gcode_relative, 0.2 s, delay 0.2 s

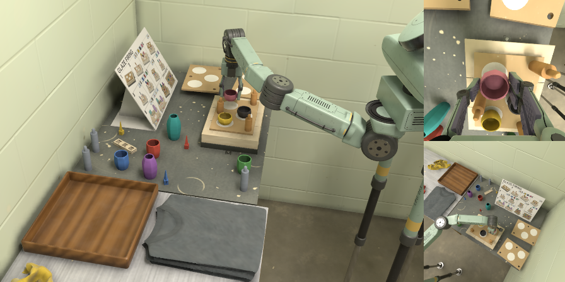R 640 -511 131, 1 0 -100, -98 19 -1, 56. Base. Camera 891 1222 1158, -8 -80 -59, -100 8 3

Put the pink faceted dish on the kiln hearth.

G91 G1 X0.3 Y-1.0 Z-7.2 A0.0 B0.0 C0.0 S46.2
